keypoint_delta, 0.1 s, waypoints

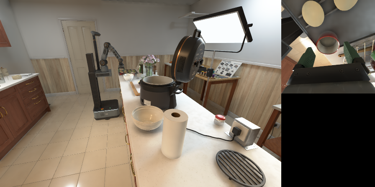R -360 471 2168, 0 100 0, 100 0 -6, 84. Base. Camera 545, 0 40 92, 100 1 0

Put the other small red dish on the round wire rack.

R501522500 B500500500
